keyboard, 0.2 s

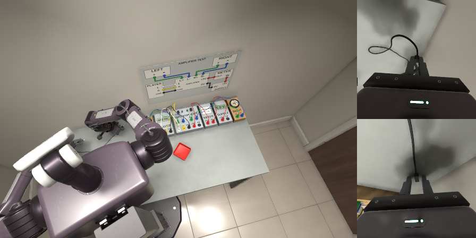R -386 1249 565, 29 89 36, -78 0 62, 27. L -588 1146 426, 29 75 60, -36 -49 79, 11. Base. Camera 2067, 0 89 45, 100 0 0

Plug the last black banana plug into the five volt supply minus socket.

R> f3 w1 L> x11
